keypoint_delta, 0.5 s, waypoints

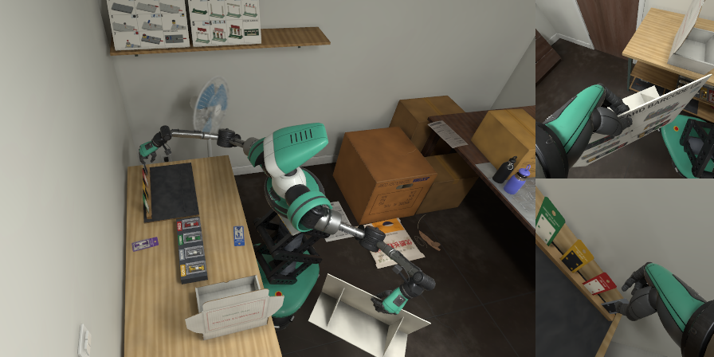R -560 1373 1431, -16 97 19, -89 -5 -46, 13, tips 15 27 124, 15 67 126, 6 44 74, -10 40 66, -21 39 60. L 526 1325 653, -29 83 48, 52 -28 81, 0, tips 15 -39 124, 22 -51 126, 4 -52 125, -12 -50 122, -27 -49 109. Base. Camera 1553, 5 71 70, 100 -7 0

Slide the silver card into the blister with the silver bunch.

R445505554504499501508499515t500500500i500500500m500500500r500500500l500500500 L500499500500501500500501500t502473488i497520490m499503499r501505498l500500500 B500500500
